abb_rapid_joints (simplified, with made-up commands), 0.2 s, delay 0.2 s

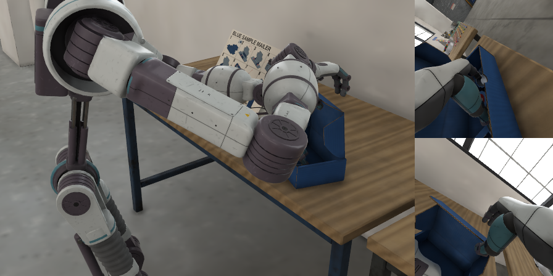R joints 72 41 -71 113 22 -62 61, 735 -37 1084, 36 10 -93, 89 25 38, 66, tips 21 15 153, 30 101 154, 6 101 155. L joints 46 33 -56 97 53 -54 -35, 660 27 833, 29 7 -95, -23 97 0, 83, tips 22 12 152, 22 -128 153, 9 -54 93. Torso joints 557. Base. Camera -28 -1406 1741, 22 86 -47, 97 -26 -2
T_ROB_R: MoveAbsJ [71.6,41.4,-71.4,113.3,21.5,-62.3,61.1], v10, fine, tool0;
T_ROB_R: g_MoveTo 65.5;
T_ROB_R: Set_thumb [21.4,15.1,152.8];
T_ROB_R: Set_index [29.6,100.9,154.5];
T_ROB_R: Set_middle [5.8,101.1,154.6];
T_ROB_L: MoveAbsJ [46.5,33.0,-55.8,97.2,52.9,-53.5,-35.0], v10, fine, tool0;
T_ROB_L: g_MoveTo 83.0;
T_ROB_L: Set_thumb [21.5,12.4,152.2];
T_ROB_L: Set_index [21.5,-127.9,153.1];
T_ROB_L: Set_middle [8.8,-54.2,93.2];
Set_torso [556.9];
Set_base [0.0,0.0,0.0];

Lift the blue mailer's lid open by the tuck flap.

T_ROB_R: g_MoveTo 66.4;
T_ROB_R: Set_thumb [21.1,14.6,153.8];
T_ROB_R: Set_index [29.5,100.6,154.5];
T_ROB_R: Set_middle [5.8,100.7,154.5];
T_ROB_L: MoveAbsJ [47.7,31.8,-55.8,94.0,54.3,-52.9,-37.2], v80, fine, tool0;
T_ROB_L: g_MoveTo 82.9;
T_ROB_L: Set_thumb [21.4,11.8,152.6];
T_ROB_L: Set_index [21.7,-127.4,153.7];
T_ROB_L: Set_middle [8.8,-54.2,92.7];
